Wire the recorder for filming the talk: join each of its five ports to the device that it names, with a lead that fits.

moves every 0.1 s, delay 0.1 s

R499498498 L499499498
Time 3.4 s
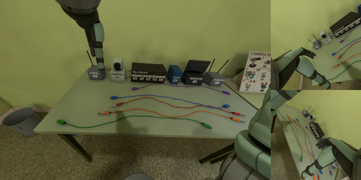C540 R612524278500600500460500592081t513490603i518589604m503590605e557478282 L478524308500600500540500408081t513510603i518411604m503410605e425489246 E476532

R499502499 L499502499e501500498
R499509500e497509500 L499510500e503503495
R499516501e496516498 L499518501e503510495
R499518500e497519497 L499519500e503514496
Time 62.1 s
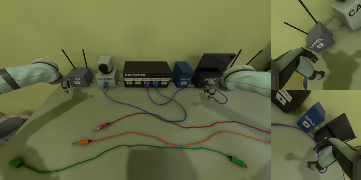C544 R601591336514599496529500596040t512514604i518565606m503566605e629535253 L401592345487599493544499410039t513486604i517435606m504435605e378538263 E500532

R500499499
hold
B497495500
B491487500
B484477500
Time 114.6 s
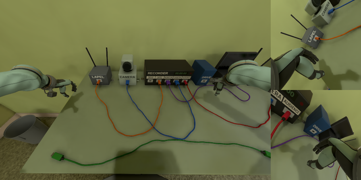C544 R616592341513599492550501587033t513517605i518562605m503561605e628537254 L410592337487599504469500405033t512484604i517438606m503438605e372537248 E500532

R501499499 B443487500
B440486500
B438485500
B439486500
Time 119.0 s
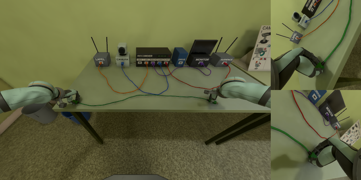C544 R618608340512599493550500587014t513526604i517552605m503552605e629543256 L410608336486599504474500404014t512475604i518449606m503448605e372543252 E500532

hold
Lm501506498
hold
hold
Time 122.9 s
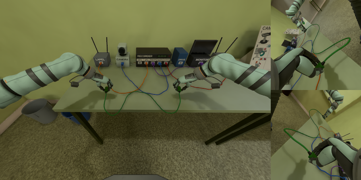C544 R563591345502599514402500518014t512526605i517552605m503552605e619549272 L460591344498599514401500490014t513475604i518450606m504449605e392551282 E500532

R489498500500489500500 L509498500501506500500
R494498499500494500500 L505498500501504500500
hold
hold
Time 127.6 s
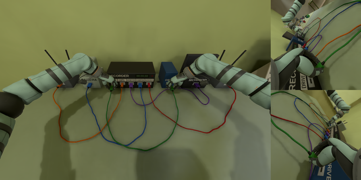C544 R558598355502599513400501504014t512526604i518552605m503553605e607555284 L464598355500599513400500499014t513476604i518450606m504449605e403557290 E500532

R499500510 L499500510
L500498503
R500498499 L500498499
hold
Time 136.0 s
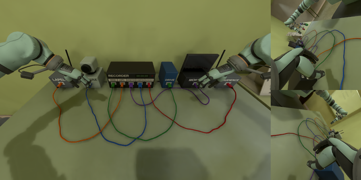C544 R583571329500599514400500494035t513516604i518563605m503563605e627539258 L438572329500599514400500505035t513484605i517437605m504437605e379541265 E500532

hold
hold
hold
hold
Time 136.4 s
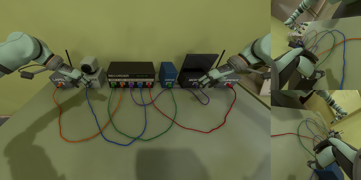C544 R583571329500599514400500494035t513516604i518563605m503563605e627539259 L438571329500599514400500505035t513484605i517437605m504437605e379541266 E500532

hold
hold
hold
hold
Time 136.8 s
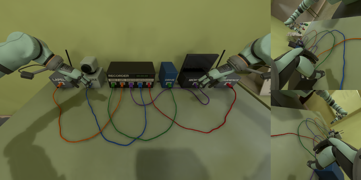C544 R583571329500599514400500494035t513516604i518563605m503563605e627539259 L438571329500599514400500505035t513484605i517437605m504437605e379541266 E500532

hold
hold
hold
hold
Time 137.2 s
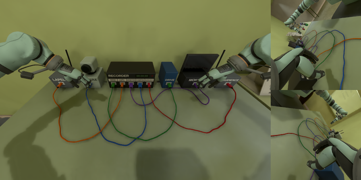C544 R583571329500599514400500494035t513516604i518563605m503563605e627539259 L438571329500599514400500505035t513484605i517437605m504437605e379541266 E500532

done
